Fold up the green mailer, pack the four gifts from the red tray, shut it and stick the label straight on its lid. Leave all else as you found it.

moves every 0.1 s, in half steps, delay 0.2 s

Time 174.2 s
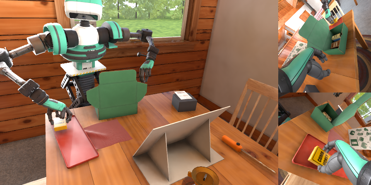C525 R404634449503600492593500537053t515512625i524580626m506580625r490541557l478541552e317569491 L513614537506597476550518585031t515476625i523430625m507430625r490460566l479461560e516560649

R529462594514502509500
R536468599514500509500
R546472594512500509500
R558478586509502505500
R569486573
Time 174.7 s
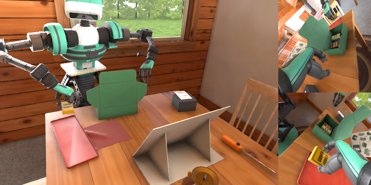C525 R411622470495600502593504537053t515512625i524580626m506580625r490543556l478542551e317565490 L513614537506597476550518585031t515476625i523430625m507430625r490460566l479461560e516560649

R584492561500502500500
R597496553497502497500
R607498544494502493500
R611502539492502493500
R612502537492502493500
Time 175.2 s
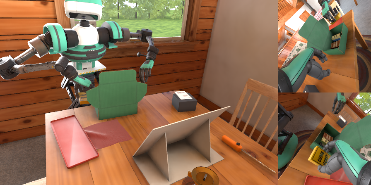C525 R433619488494600503593504536053t515512624i524580626m506580625r490543556l478542551e335589486 L513614537506597477550518585031t515476625i523430625m507430625r490460566l479461560e516560649

R611502539493500491500
R611504539493500491500
R612504537492502493500
R612504537490502492500
R587504530492502493500
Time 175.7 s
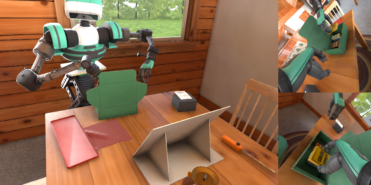C525 R462619498500600496593502536053t515512624i524580626m506580625r490543556l478542551e365600484 L513614537506597477550517585031t515476625i523430625m507430625r490460566l479461560e516560649

R543504516
hold
hold
hold
hold
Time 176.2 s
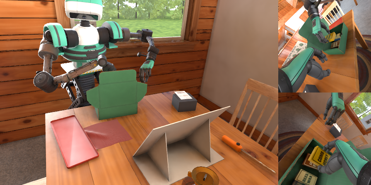C525 R477619503502600492594501534053t515512624i524580626m506580625r490543556l478542551e376601486 L513614537506597476550518585031t515476625i523430625m507430625r490460566l479461560e516560649

R505534493
R507564488
R504578489t502512499i499494499
R502568494
R500554500
